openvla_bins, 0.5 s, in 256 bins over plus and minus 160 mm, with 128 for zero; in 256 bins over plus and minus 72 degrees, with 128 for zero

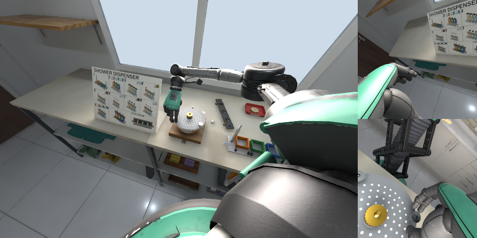R -15 -11 620, -1 68 73, -25 70 -66, 32, tips 15 23 124, 24 70 125, 6 71 126, -10 40 66, -21 39 59. L -363 15 200, -2 69 73, 53 62 -58, 96, tips 15 12 123, 21 -106 124, 4 -106 125, -13 -107 122, -28 -104 102. Base. Head -32 45. Camera 553, 2 -69 -73

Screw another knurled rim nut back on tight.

128 128 128 128 128 128 53 128 132 128 128 122 129 128 121 128 128 128 128 128 128 128 128 128 128 128 128 128 255 128 128 128 128 128 128 128 128 128 128 128 128 128 128 128 128 128 128 128 128
